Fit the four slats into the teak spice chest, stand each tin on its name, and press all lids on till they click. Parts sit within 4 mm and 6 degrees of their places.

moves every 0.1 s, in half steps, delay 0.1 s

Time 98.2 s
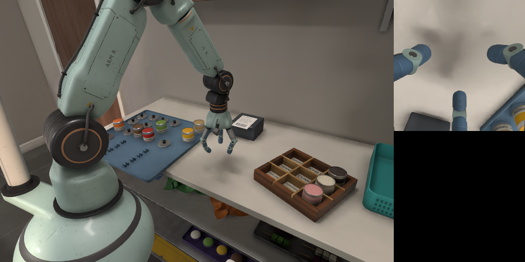C530 R504625441500600500423500564067t500458647i536521646m464521647e462493409

R413500564502498500500
R415500566
R417500566500498502500
R415500566
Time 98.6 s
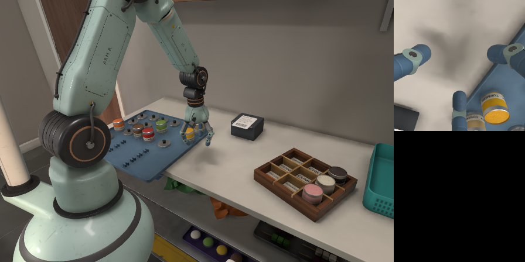C530 R488626453501600500422500563067t500458647i536521646m464521647e455492413

R413500566
R413500564
R415500562502498502500
R415500564
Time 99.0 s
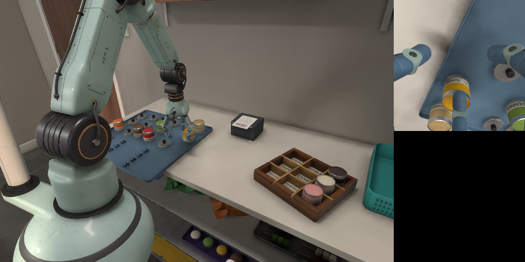C530 R469626468501600500422501563067t500458647i536521646m464521647e446493420

R415502566
R413504566
R413502564500498502500
R415504564
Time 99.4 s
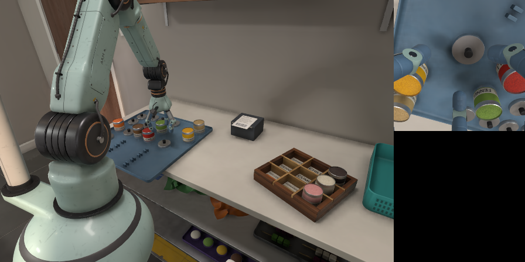C530 R450626482500600500421500562067t500458647i536521646m464521647e438496427

R422506561
R435508548
R452510535
R476508518
